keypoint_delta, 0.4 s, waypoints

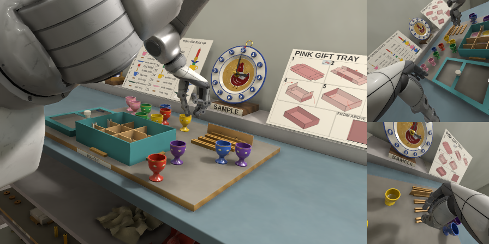R 44 233 880, 2 100 -1, 96 -1 28, 11, tips 16 37 134, 25 64 135, 6 64 135, -11 44 71. L -422 169 1085, 0 100 0, -93 0 -37, 104, tips 9 10 133, 25 -112 135, 6 -113 135, -11 -113 131. Camera 349, 2 29 96, 100 -7 0

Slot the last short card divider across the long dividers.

R597508530500500486493501517t500501500i500499500m500500500r500500500 L500500500500500500500500500
